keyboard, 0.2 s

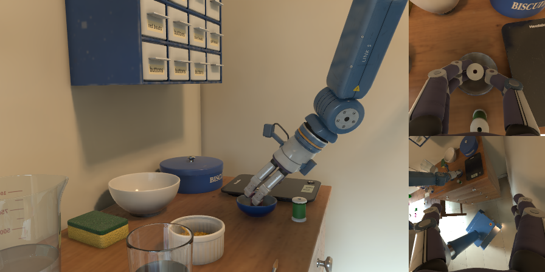R 615 -119 850, -68 73 -2, 43 43 79, 126, tips 0 -75 146, 12 74 147, -12 74 147. L 106 230 717, -58 77 28, 53 9 84, 11, tips 0 12 145, 12 -15 146, -12 -16 146. Camera 271, 0 15 99, 100 2 0

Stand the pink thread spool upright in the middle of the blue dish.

L> a1 f1 w1 z4 thumb 0 5 1 index 0 -4 1 middle 0 -5 1
